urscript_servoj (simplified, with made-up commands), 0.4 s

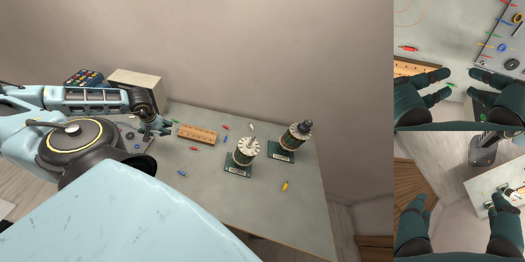R joints 24 145 4 91 -33 115 94, 272 -387 590, 0 0 -100, 0 100 0, 112, tips 19 -66 131, 19 66 131, -19 66 131, -19 -66 131. L joints 80 118 -107 139 -117 64 156, 266 427 119, 14 10 -99, -62 78 -1, 25, tips 19 21 108, 19 -21 108, -19 -21 108, -19 21 108. Torso joints 774. Base. Head 42 54. Camera 105 50 645, 44 39 -81, 67 -74 0
right: servoj([0.4113, 2.5257, 0.0727, 1.5873, -0.5815, 2.0102, 1.6463])
right: rq_move(0)
right: set_thumb([0.019, -0.066, 0.131])
right: set_index([0.019, 0.066, 0.131])
right: set_middle([-0.019, 0.066, 0.131])
right: set_ring([-0.019, -0.066, 0.131])
left: servoj([1.3896, 2.0549, -1.8723, 2.4191, -2.0350, 1.1229, 2.7177])
left: rq_move(197)
left: set_thumb([0.019, 0.021, 0.108])
left: set_index([0.019, -0.021, 0.108])
left: set_middle([-0.019, -0.021, 0.108])
left: set_ring([-0.019, 0.021, 0.108])
set_torso([0.774])
set_base([0.000, 0.000, 0.0000])
set_head([0.7354, 0.9427])

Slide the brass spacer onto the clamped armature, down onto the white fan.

left: servoj([1.3186, 2.3751, -2.1309, 2.3986, -2.3064, 0.8675, 2.8584])
left: rq_move(190)
left: set_thumb([0.019, 0.023, 0.109])
left: set_index([0.019, -0.022, 0.109])
left: set_middle([-0.019, -0.022, 0.109])
left: set_ring([-0.019, 0.022, 0.109])
set_base([0.000, 0.000, -0.0001])
set_head([0.7328, 0.9419])
